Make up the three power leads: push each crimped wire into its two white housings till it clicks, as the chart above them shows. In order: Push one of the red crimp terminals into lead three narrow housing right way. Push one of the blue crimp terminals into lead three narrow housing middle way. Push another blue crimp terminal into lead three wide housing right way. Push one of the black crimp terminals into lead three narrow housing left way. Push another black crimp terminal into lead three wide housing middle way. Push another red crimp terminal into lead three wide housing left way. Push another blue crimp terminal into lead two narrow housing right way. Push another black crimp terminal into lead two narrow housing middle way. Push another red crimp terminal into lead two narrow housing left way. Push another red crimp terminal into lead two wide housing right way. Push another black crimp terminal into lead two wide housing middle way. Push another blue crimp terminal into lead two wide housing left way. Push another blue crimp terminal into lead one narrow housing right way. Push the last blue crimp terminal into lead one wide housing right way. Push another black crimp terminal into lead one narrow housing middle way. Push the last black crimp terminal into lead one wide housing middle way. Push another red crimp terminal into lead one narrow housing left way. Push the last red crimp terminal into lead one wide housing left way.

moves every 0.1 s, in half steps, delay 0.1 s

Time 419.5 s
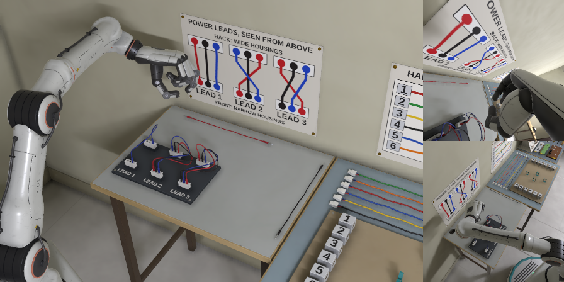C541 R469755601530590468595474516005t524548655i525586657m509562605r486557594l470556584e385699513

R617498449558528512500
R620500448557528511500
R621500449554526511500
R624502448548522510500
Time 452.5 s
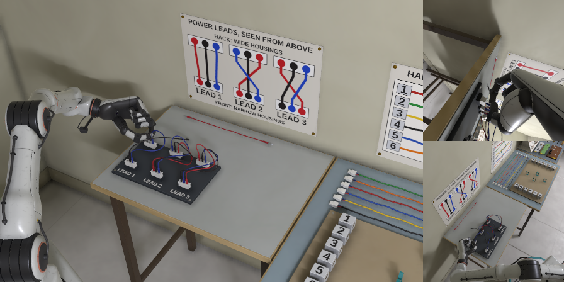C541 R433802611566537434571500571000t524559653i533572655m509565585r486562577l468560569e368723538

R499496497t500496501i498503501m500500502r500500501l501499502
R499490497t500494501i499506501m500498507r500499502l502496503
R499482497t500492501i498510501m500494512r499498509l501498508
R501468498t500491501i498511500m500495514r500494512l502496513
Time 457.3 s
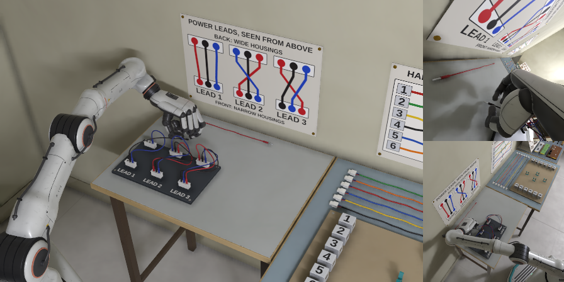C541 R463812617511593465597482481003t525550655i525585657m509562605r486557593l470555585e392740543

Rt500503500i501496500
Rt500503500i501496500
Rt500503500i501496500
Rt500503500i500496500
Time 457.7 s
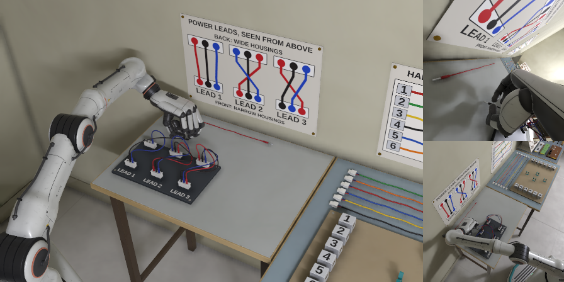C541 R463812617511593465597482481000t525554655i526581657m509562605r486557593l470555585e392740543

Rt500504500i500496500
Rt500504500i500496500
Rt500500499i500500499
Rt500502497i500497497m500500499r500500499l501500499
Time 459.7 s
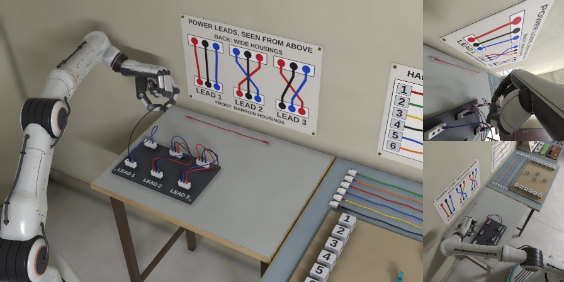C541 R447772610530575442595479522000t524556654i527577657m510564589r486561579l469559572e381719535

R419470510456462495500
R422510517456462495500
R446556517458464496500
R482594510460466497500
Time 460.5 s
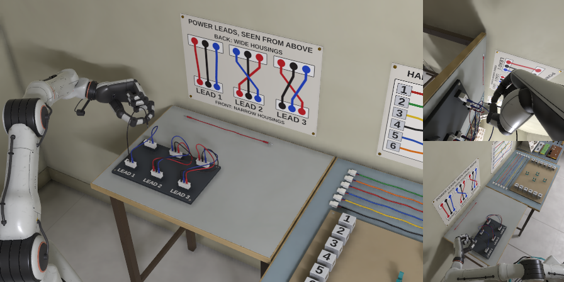C541 R433790614565537433572499570000t524556654i527577657m510564589r486561579l469559572e368720536

R508540491
R504518493
hold
hold
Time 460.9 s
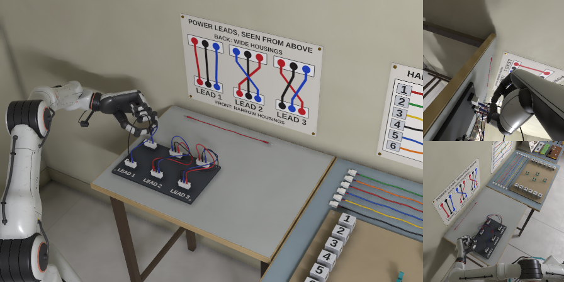C541 R434797613566536434571500570000t524556654i527577657m510564589r486561579l469559572e369722538

hold
hold
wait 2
R498498496502500504500
R497500493507500509500
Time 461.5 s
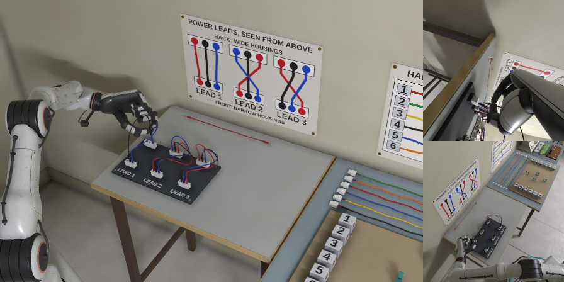C541 R434797613565537434571500570000t524556654i527577657m510564589r486561579l469559572e369722538

R498502492508500510500
R496506491
R496506495
R497506498
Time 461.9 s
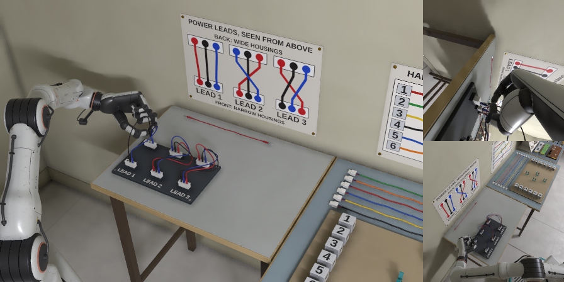C541 R434799612563543436571501570000t524556654i527577657m510564589r486561579l469559572e369719536

R499506497
hold
R499502497
R499502497
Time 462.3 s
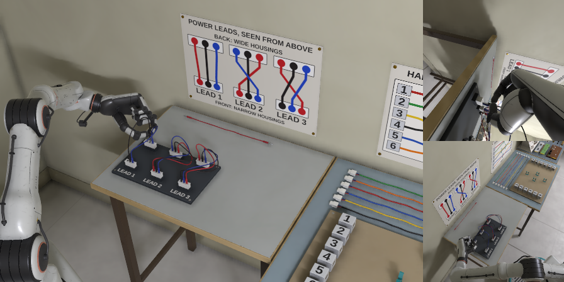C541 R433800612563543436571501570000t524556654i527577657m510564589r486561579l469559572e369720536

R499502497
R499502497
R499502497
R499502497
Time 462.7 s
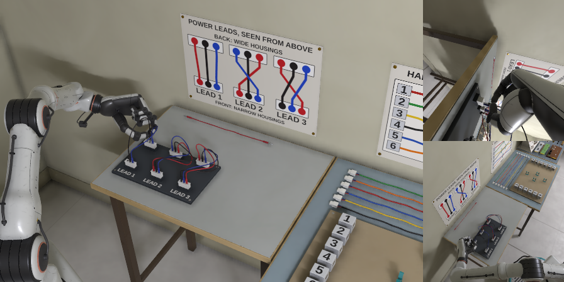C541 R433801612563543436571501570000t524556654i527577657m510564589r486561579l469559572e369720536

R499502497
R499502495
R499498497
hold
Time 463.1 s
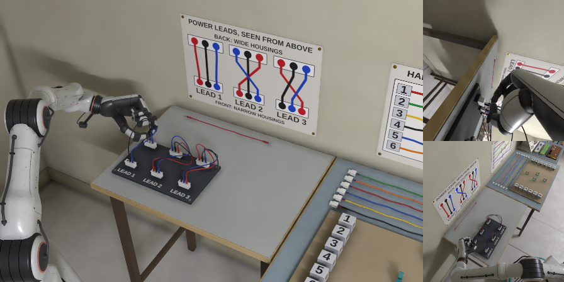C541 R433802612563543436571501570000t524556654i527577657m510564589r486561579l469559572e369720536

hold
hold
hold
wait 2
R500498496498500499500
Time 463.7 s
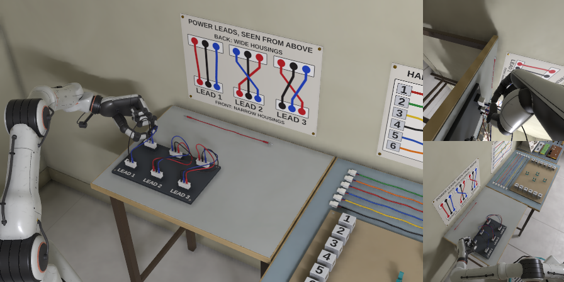C541 R433802612563543436571501570000t524556655i527577657m510564589r486561579l469559572e369720536

R500500496496500495500
R499500497493500491500
R498500496492500490500
R499500495489500491500
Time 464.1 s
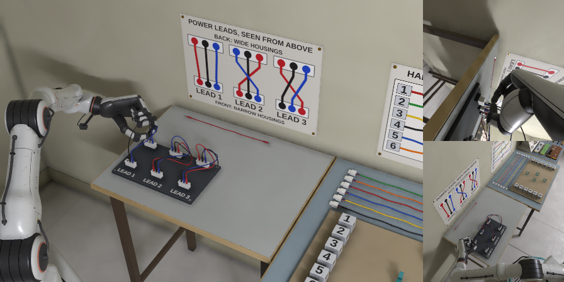C541 R433802611565539434571500570000t524556655i527577657m510564589r486561579l469559572e369722537

R499500495489500491500
R498500496492500493500
R498498496498500496500
R499498497t502510495
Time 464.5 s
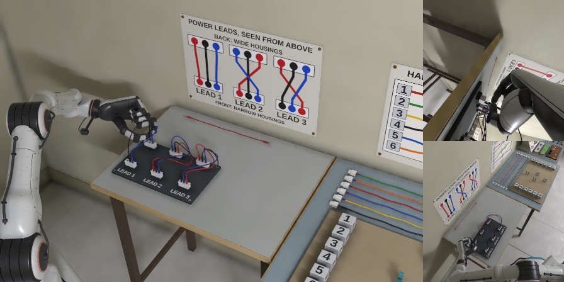C541 R433801611567530432571501570000t525556655i527577657m510564589r486561579l469559572e368725540

hold
hold
hold
R499500497t503516491i502485492m500500501r500500501l500500501
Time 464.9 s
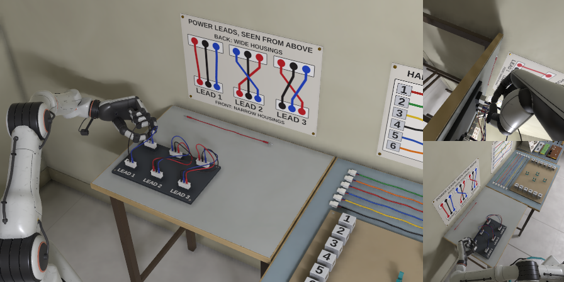C541 R433801611567530432571501570000t525556655i527577657m510564589r486561579l469559572e368726540

Rt504522487i504479487
Rt505523486
R499500497t505524486i505478486r499500499l501500499
Rm500500499
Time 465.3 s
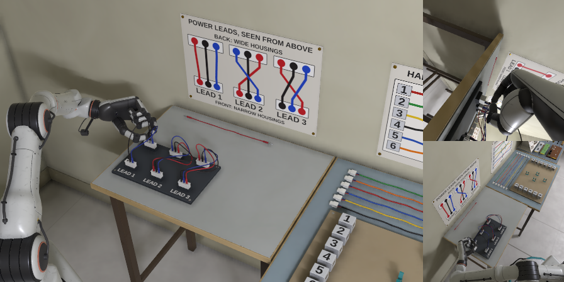C541 R433802611567530432571501570000t524556655i526577657m510564590r486561580l468559573e368726540

hold
R499500497
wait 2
R500502500501500498500
R500504500502500497500
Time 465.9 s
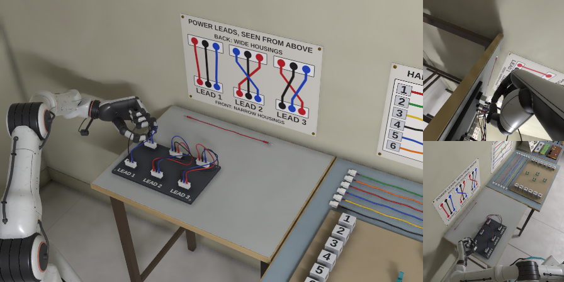C541 R433802611567530432571500570000t524556655i526577657m510564589r485561579l469559572e368726540

R498504499502500497500
R498504496504500498500
R496504495504500498500
R498502496502500497500
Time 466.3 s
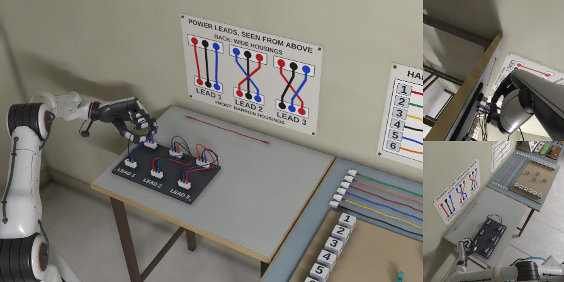C541 R433803611568530433571497570000t524556655i526577657m510564589r485561579l469559572e368727540

hold
R500504496501500498500
R502506497
hold
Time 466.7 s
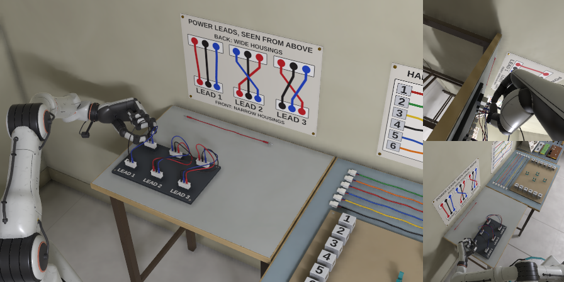C541 R433803611568529433571495570000t524556655i526577657m510564589r485561579l469559572e367727541

R500508496
R499508495
R498510492
R498510492
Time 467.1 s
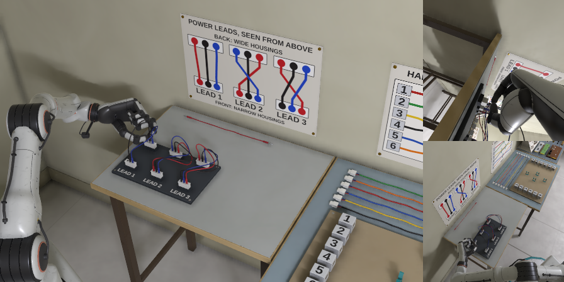C541 R433803611568529433571495570000t523556655i526577657m510564589r485561579l469559572e367727541

R500510493
R501510494
R502510497
R502510497
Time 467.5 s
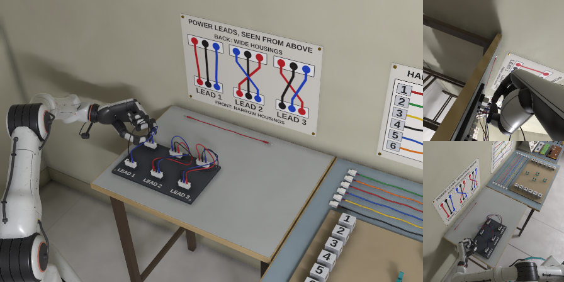C541 R433804611569530433571495570000t523556655i526577657m510564589r485561579l469559572e367727541

R501510494
hold
R500506493
R498506492t508524484
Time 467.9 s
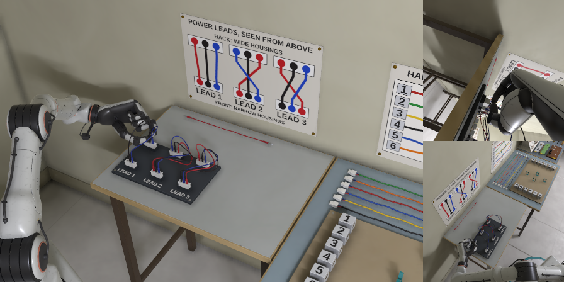C541 R433805611568529433571495570000t523556655i526577657m510564589r485561579l469559572e367728541

R500508493
R501508494
hold
hold
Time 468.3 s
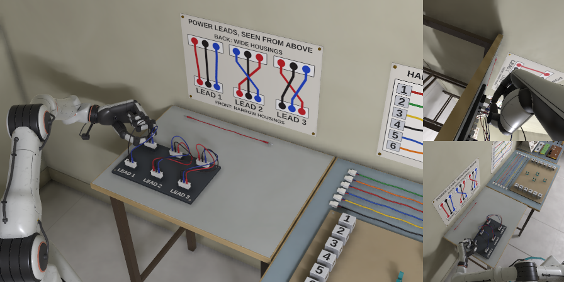C541 R433805611569530433571495570000t523556655i526577657m510564589r485561579l469559572e367728541

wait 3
Rt504513493i502489494
R501506494t501500500i500499500l500500501
Rt500499500i500501500l500500501
R501502494t500498500i500502500l501500500
Rt500497500i500503500l501500499
R501496498t500496500i500503500
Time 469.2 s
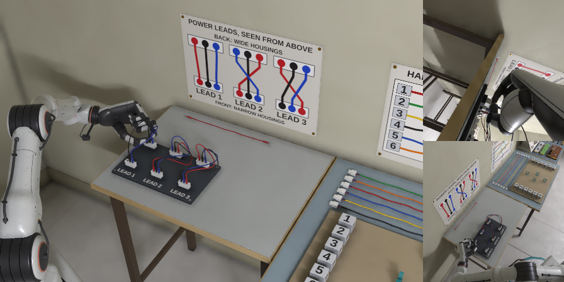C541 R433806611568529433571495570000t523555655i526578657m510564589r485561580l468559573e367728541

R501494498t501493500i499507500m500498507r501497504l501497504
R499494497m499499508r501497509l502496506
R497494501m499500508r500498506l500499506
R492492505i500501499m500500509r500499503l500499503
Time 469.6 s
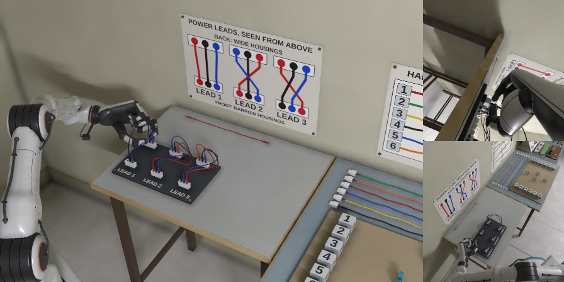C541 R433805611568529433571495570004t524549655i525585657m509562595r486558584l469556576e367728541

R488482512505498499500m500499507r500500503l500500502
R488472521513498501500m500499505l501500502
R499468529529504506500m500500503r500500503l501500502
R513470533545512511500r500500503l501500502
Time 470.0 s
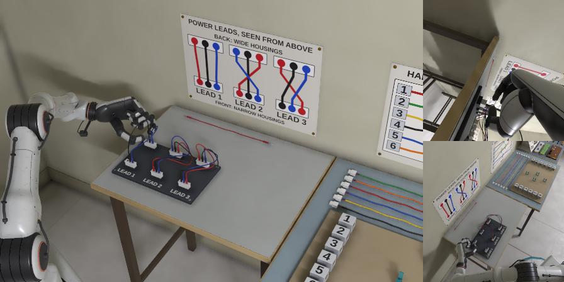C541 R431802614569532435570492571005t524547655i525586656m509561603r486558589l469556580e366727541

R524476531551516512500r500500503l500500502
R527480525553518513500r500500503l500500503
R526486523551518512500
R525488520551520512500
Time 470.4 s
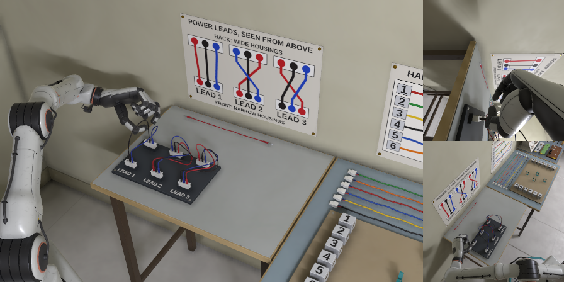C541 R434799622558560444579475556005t524547655i525586656m509562605r486557592l469556583e370725539

R525490517551522512500
R527490516551522512500
R527492516549524511500
R527492516548526513500
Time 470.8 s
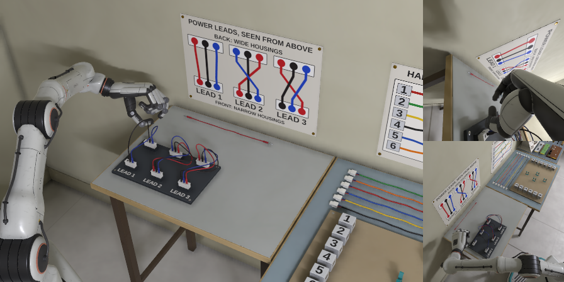C541 R439798627543583464589466530005t524547655i525586656m509562605r486557593l469556584e374722537

R527492516548526513500
R527492514547526512500
R526494515547528512500
R527494516547530512500
